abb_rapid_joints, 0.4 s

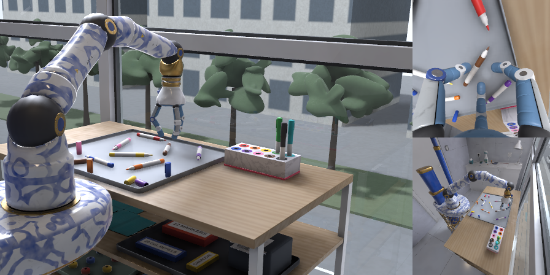R joints -35 55 -27 58 21 75 60, 606 221 835, -5 -5 -100, 66 -75 0, 42, tips 0 -29 146, 25 15 146, -25 14 147. Torso joints 428. Base. Camera -383 -937 1222, 68 69 -25, 71 -70 2
MoveAbsJ [-35.2,55.0,-27.0,57.9,20.9,75.0,60.3], vmax, fine, tool0;
g_MoveTo 42.2;
Set_thumb [0.0,-29.2,146.4];
Set_index [25.2,14.5,146.1];
Set_middle [-25.2,14.4,146.7];
Set_torso [428.4];
Set_base [0.0,0.0,0.0];

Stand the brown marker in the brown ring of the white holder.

MoveAbsJ [-35.2,55.1,-26.7,58.9,21.1,73.8,60.0], vmax, fine, tool0;
g_MoveTo 41.9;
Set_thumb [0.0,-28.9,146.4];
Set_index [24.2,14.0,146.1];
Set_middle [-23.8,13.9,146.7];
